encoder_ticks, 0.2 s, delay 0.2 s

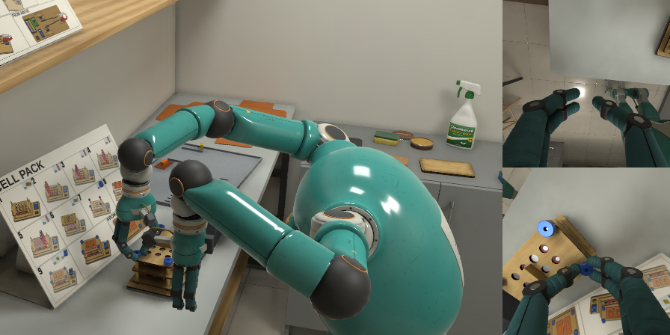R joints 138 15 -88 55 114 -89 30, 514 144 99, 1 1 -100, 79 62 1, 9, tips 0 -16 145, 12 10 146, -12 11 146. L joints 116 115 -64 119 -63 104 -58, 361 392 171, 0 0 -100, -8 -100 0, 17, tips 0 18 145, 12 -17 146, -12 -17 147. Torso joints 380. Base. Camera 229 1321 858, 3 -91 -41, -100 -6 6
3618,2221,1044,2675,3343,1040,2385,9,0,-16,145,12,10,146,-12,11,146,3369,3354,1316,3407,1332,3227,1384,17,0,18,145,12,-17,146,-12,-17,147,380,0,0,2048

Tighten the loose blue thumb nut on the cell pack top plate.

3646,2220,986,2677,3399,1068,2985,0,0,-6,140,12,3,143,-12,1,143,3370,3354,1317,3407,1332,3227,1385,18,0,18,145,12,-17,146,-12,-16,147,381,0,0,2048
